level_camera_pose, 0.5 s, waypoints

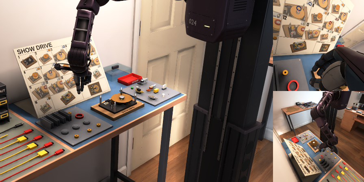R -197 621 1346, 0 100 0, 2 0 100, 12, tips 13 27 104, 20 51 105, 5 52 105, -8 34 55, -18 33 50. Base. Camera 754, 2 41 91, 100 -6 0
R451655587500600500502500600012t500500500i500500500m500500500r500500500l500500500 B500500500

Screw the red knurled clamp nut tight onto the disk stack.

R452673587499600501486499599041t500485500i500515500m500515500
